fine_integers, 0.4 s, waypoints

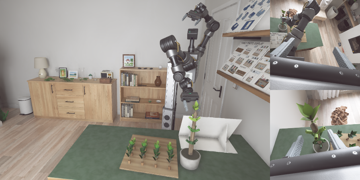R 177 -708 1191, 37 -70 -61, -88 -47 0, 69. L 30 -176 1772, -32 -74 -59, -93 13 35, 110. Base. Camera 248 -1785 1627, -39 87 -29, 91 41 1
17727,-70836,119148,21225,-12734,10368,6947,3014,-17611,177204,16067,-15507,3909,11000,0,0,0

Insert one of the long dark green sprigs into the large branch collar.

10200,-78863,120492,19091,-9711,7380,6947,2963,-17563,177214,16065,-15507,3913,11000,-6,-22,-2
